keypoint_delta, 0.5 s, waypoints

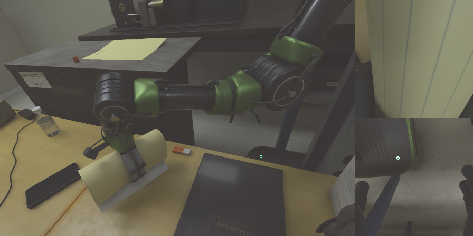R 286 631 745, 13 99 3, -90 10 43, 126, tips 0 -75 146, 12 74 147, -12 74 147. L -174 390 291, 7 98 -21, -70 20 69, 27, tips 0 25 145, 12 -20 146, -12 -20 146. Camera 1219, -8 60 79, 99 13 0

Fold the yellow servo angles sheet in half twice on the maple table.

R500500500 L508495484471498536500516558t500500500i500500500m500500500
